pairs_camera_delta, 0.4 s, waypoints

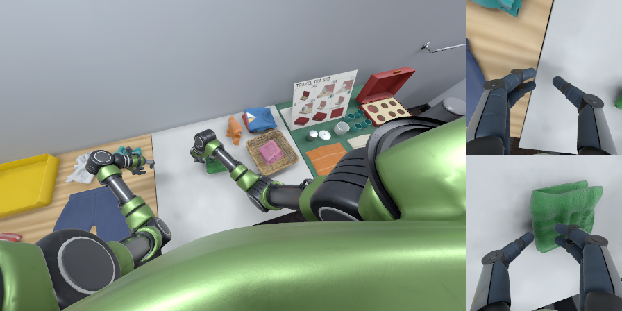R -150 30 917, 19 40 90, 97 -22 -11, 32, tips 0 -25 145, 12 24 147, -12 24 146. L -451 67 827, -4 31 95, 90 -41 17, 26, tips 0 22 146, 12 -21 147, -12 -21 147. Base. Camera 1682, 0 -44 -90

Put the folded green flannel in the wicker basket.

R: position x=-3 y=+14 z=+35 rotation rx=-0.1 ry=+0.1 rz=-0.1 grip=+1 thumb thumb_x=+0 thumb_y=+0 thumb_z=+0 index index_x=+0 index_y=+0 index_z=+0 middle middle_x=+0 middle_y=+0 middle_z=+0 | L: position x=+0 y=+0 z=+0 grip=+1 thumb thumb_x=+0 thumb_y=+0 thumb_z=+0 index index_x=+0 index_y=+0 index_z=+0 middle middle_x=+0 middle_y=+0 middle_z=+0 | base forward=+0 left=+0 turn_left=+0.0
